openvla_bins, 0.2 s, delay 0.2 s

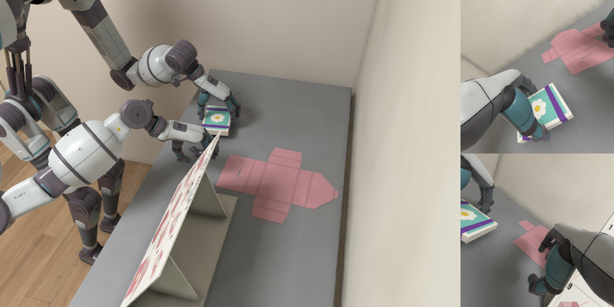R -93 15 1168, 26 71 66, 96 -15 -21, 40, tips 22 17 145, 22 99 147, 8 54 93. L -47 -133 1345, 1 72 69, -99 -9 11, 93, tips 21 -2 154, 30 -116 155, 6 -116 155. Base. Camera 886, -2 -72 -69

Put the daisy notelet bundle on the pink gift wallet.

128 128 128 128 128 128 85 128 128 128 128 128 128 128 128 128 149 147 105 129 131 132 169 128 128 128 128 128 128 128 128 128 128 128 128
